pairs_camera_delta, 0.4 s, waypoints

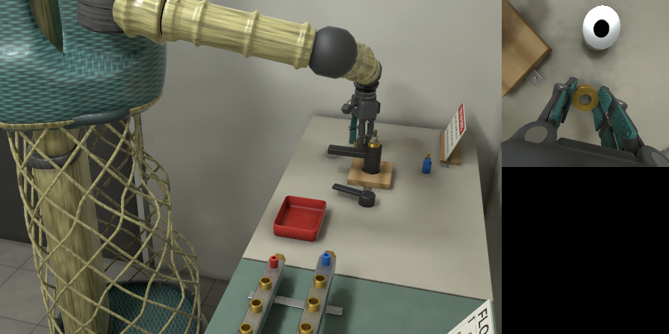R 348 -83 1874, 0 89 46, -28 -44 85, 39. Base. Camera 842, 0 -88 -47

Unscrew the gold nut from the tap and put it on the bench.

position x=+2 y=+14 z=+8 rotation rx=+0.2 ry=+0.0 rz=-0.2 grip=-38 | base forward=+1 left=+0 turn_left=+0.0
